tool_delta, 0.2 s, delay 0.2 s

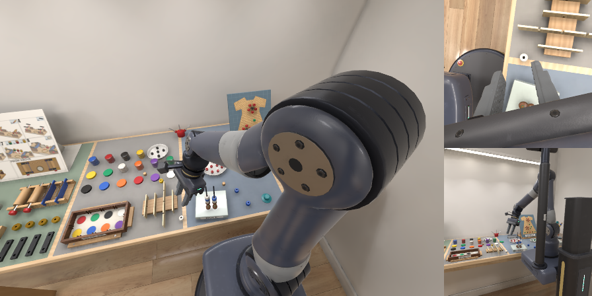R -133 533 262, -35 91 -22, -58 -2 82, 36. Base. Camera 700, 0 74 67, 100 0 0

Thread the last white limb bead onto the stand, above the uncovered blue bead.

R483505601508496486500 B500500500
